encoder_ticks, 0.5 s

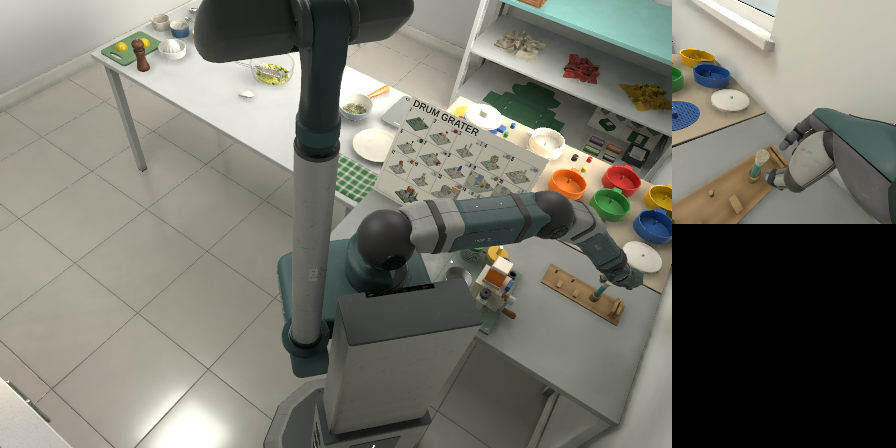R joints 89 82 53 3 31, 100 -755 990, 31 -14 -94, -40 -92 0, 21, tips 15 21 124, 15 72 126, 7 43 74. Torso joints 915. Base. Camera -472 267 2150, 60 -19 -78, -21 -98 7
3063,2984,2653,2085,2399,21,15,21,124,15,72,126,7,43,74,915,0,0,2048

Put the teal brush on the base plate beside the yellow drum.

3051,3064,2512,2147,2402,21,15,21,124,15,72,125,7,43,74,915,0,0,2048
